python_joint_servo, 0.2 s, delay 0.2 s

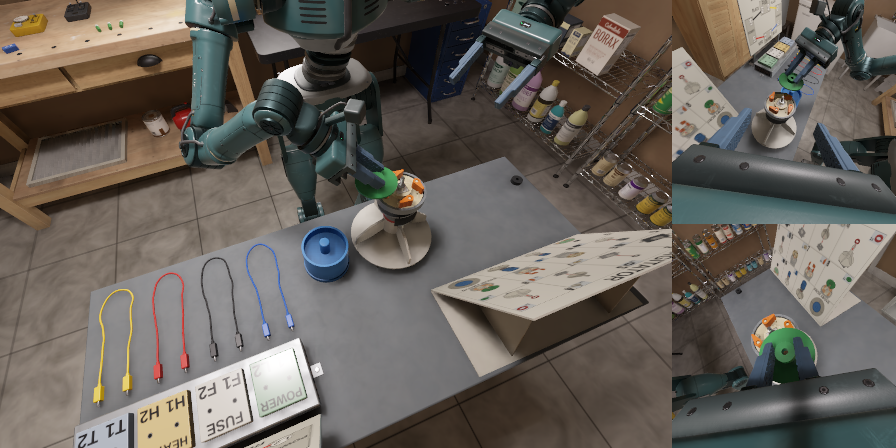R joints 33 26 -24 116 -115 86 -19, 461 -64 268, 27 68 -68, 93 -38 -1, 27. L joints 71 73 -64 124 -64 48 -33, 415 146 360, 25 -80 -55, -95 -30 0, 87. Torso joints 440. Base. Camera 792 -253 676, -53 17 -83, 35 94 -3
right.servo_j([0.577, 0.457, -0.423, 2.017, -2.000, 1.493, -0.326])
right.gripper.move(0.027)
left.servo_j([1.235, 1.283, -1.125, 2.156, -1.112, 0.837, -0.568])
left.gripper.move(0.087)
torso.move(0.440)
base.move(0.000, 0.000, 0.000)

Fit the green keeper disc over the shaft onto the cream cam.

right.servo_j([0.602, 0.393, -0.499, 2.006, -2.076, 1.475, -0.275])
right.gripper.move(0.021)
